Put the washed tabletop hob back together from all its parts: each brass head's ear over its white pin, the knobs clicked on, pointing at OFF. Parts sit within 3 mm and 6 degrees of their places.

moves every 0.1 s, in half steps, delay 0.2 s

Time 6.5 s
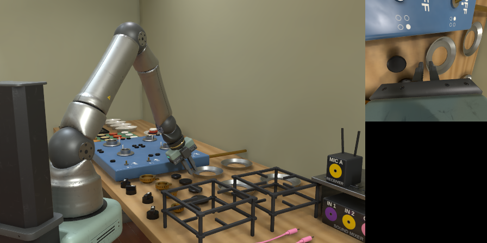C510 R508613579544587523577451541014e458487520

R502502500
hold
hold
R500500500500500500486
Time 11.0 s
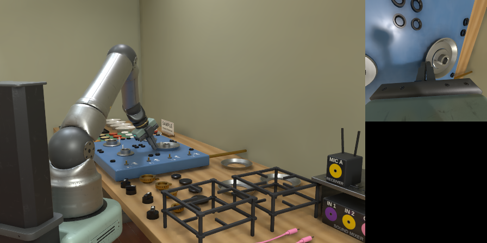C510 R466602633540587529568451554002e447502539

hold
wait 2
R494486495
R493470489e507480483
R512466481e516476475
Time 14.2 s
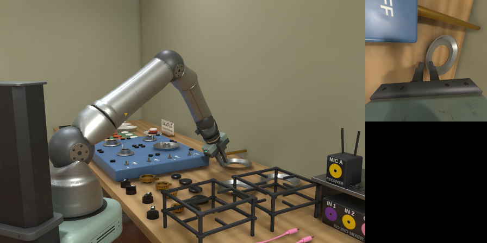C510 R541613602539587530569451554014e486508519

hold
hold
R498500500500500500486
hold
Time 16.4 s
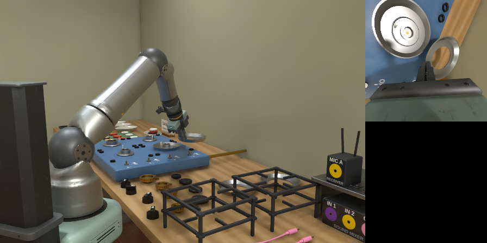C510 R496592638525587542545451575001e472506530

R396482575500476500500
R398482575500478500500
R400486575502478500500e454554552
R405494570502478500500e452560550
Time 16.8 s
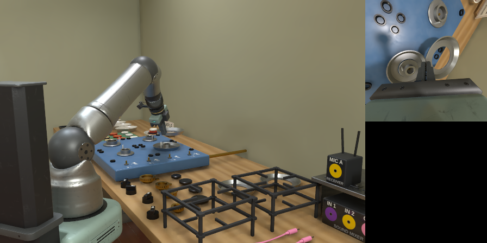C510 R472588654518587545531451582001e463513540

R436514547502486500500
R462528525502492500500
R487520511
hold
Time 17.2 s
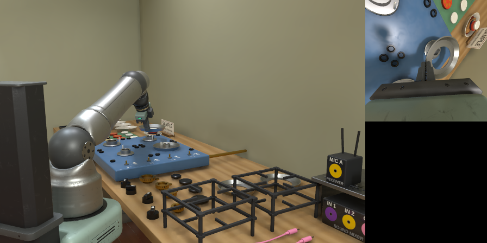C510 R453588669511587548519451585001e453525551

R500498500
hold
hold
R500514500500500498500
R498530500500500496500
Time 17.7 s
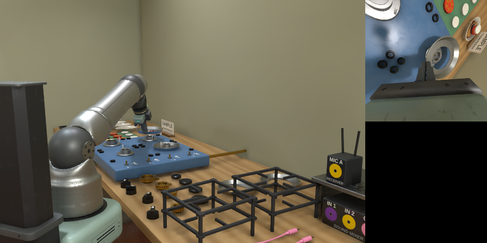C510 R451591670510587548517451585001e452527552

R498540500
R498538500
R500530500
R500520500
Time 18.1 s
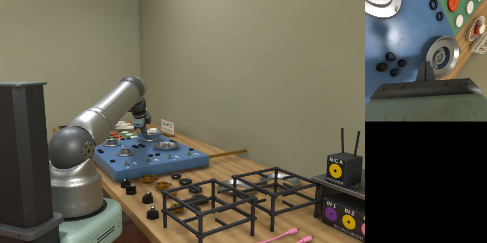C510 R451596670512587548516451585001e451529553

R500510500
hold
hold
hold
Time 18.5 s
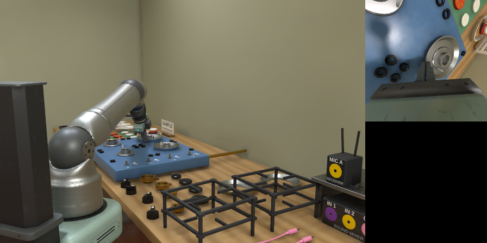C510 R451601670511587548517451585001e452531554

hold
R500498500500500500512
hold
hold
R500502500
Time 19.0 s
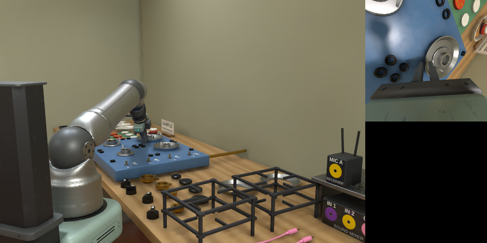C510 R451601670511587548517451585013e451531554

hold
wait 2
R499486492
R499468484
R509446469500506500500
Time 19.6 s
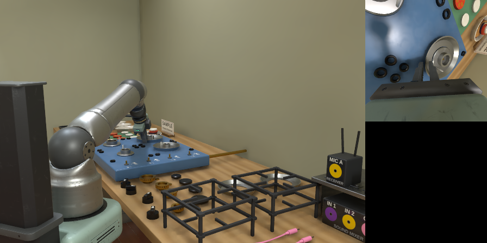C510 R451601670511587548517451586013e451531554

R526438456498512500500
R557450433500524500500e534424449
R583472417500534502500e537422441
R597490410500538502500e529430441
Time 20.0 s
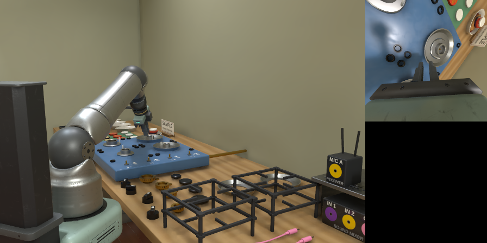C510 R455589662515587547522451584013e454519548

R599502409498538500500
R601510411498538500500
R603510411500540500500
R601510411500540500500
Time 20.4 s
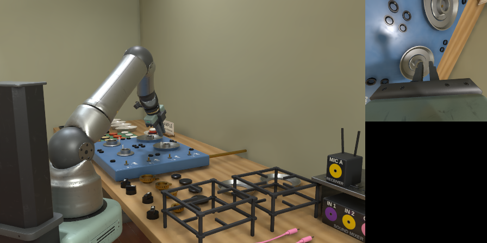C510 R476588642527587541546451574013e461504535

R599510411500540500500
R601512409500540500500
R599510411498538502500e523486468
R599510411498540502500e526490472
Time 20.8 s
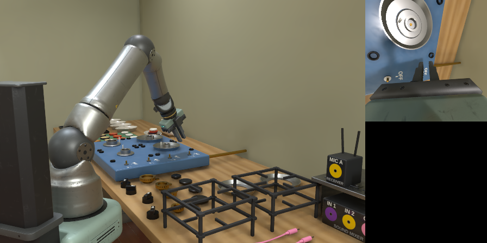C510 R499590622539587531566450556013e463495526

R601512409500540500500e522492474
R597510410500538498500
R599510409500540500500
R599512411500540500500
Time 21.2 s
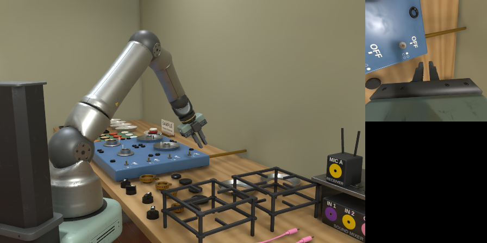C510 R522593601546587518581451533013e468493520

R599512409500538500500
R597514410500538500500
R597520412500538500500
R594532418500536500500e545532490
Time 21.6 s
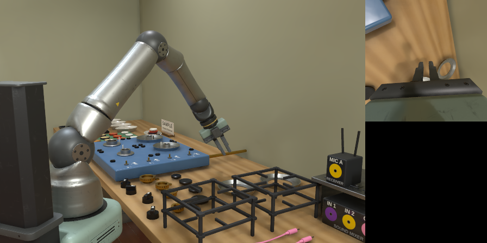C510 R544595581549587504587451507013e474493515

R588544424500534500500e550540494
R564550447500522498500e538540503
R536546473500510498500
R515526491
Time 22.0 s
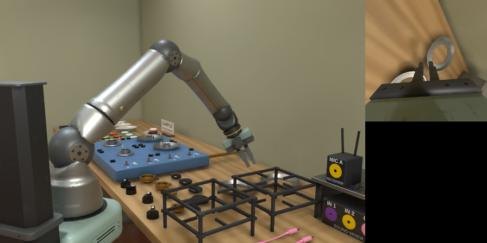C510 R564603563548587491586451484013e484500513

hold
R498500502500500500500
hold
hold
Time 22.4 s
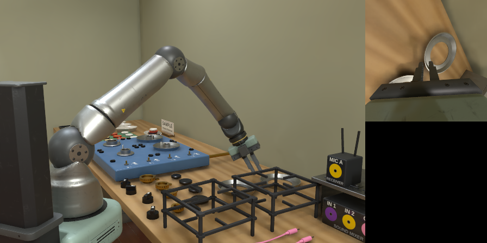C510 R567608561548587490585451482013e487505514

R500500500
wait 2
R504514500
R508526499
R512530499498500500500
R514526497
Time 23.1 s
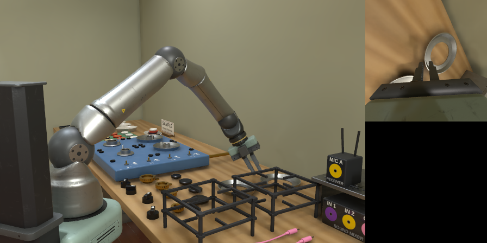C510 R567609561548587490585451482013e488505514

R512518497
R506508498
hold
R500502500
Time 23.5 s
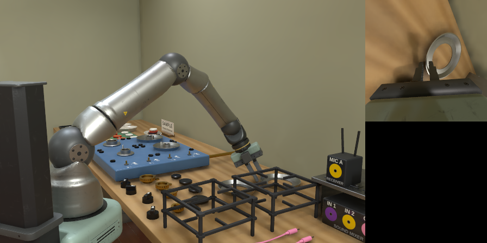C510 R570615561548587489585451482013e490510516

R500500500500500500486
hold
hold
hold
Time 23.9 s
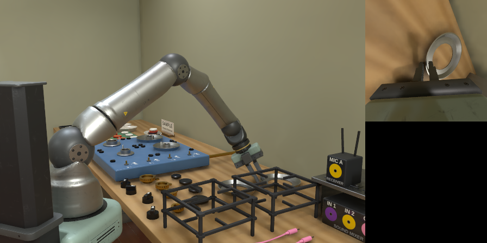C510 R570615561548587489585451482001e490510516

hold
hold
R496476502
R485452507502496500500
R454434524502490500500
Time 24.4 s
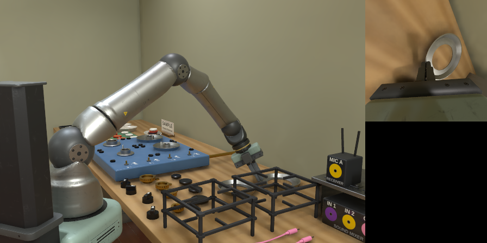C510 R570615561548587489585451482001e490510516

R423432543500484500500
R400444554498480500500
R392462555500478500500
R389478559500476500500e448462504
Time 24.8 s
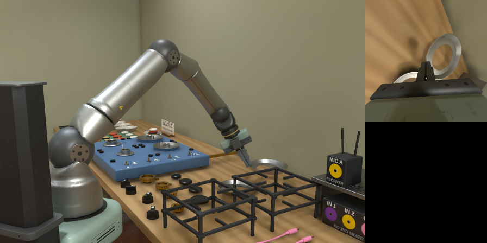C510 R557601568549587494587451490001e483500514

R387484560500476500500e452470506
R387486560500476500500e451474510
R387484560500476500500e451478512
R387484560500476498500e455482512
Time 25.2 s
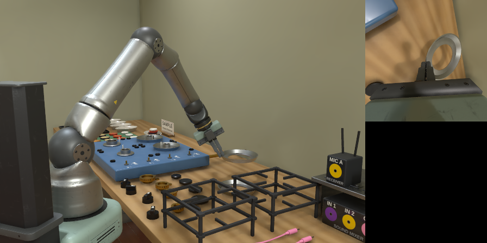C510 R532596581549587503587451506001e470491515

R387486560500476500500
R385484560500476500500
R385484560500476500500
R386486558500476500500
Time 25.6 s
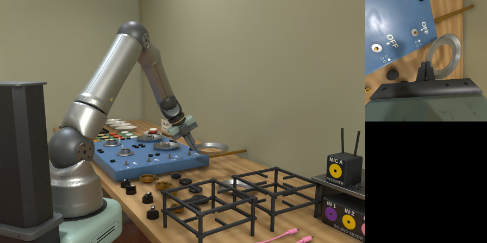C510 R506593594548587513584451522001e460486517

R387486560500476500500
R385484560500476500500
R385484560500476500500
R387484560500476500500e472512524
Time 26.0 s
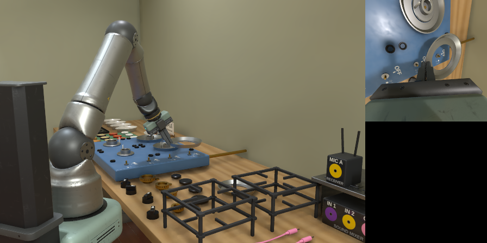C510 R480589607545587521578451538001e451485521

R385486560500476500500e472514526
R384486558500476498500e468516531
R384484558502476498500
R385486560502476500500
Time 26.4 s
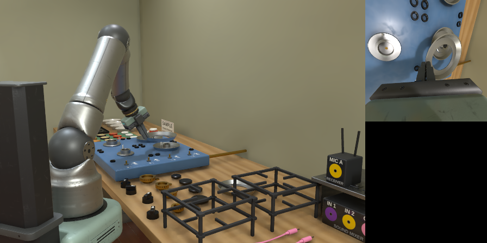C510 R451585622540587529569451554001e442488528

R385486560500476500500
R385488560500476500500
R384492558500476500500
R386506556502476500500
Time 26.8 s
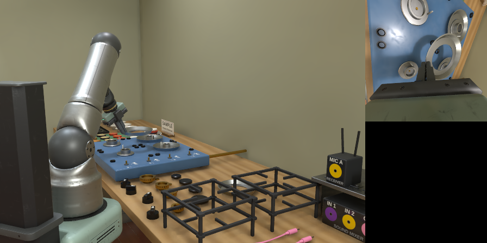C510 R428583634534587535559451564001e436493534

R394522553502478500500
R427536536500484500500e471550537
R463542519502492500500
R489528507
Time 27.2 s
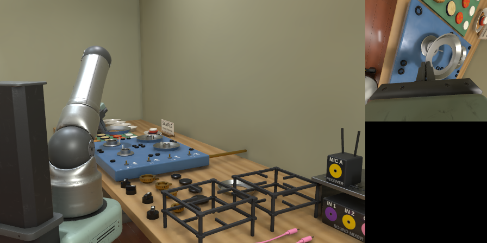C510 R404586646528587540547451573001e425503544

hold
R502498500500500500500
hold
hold
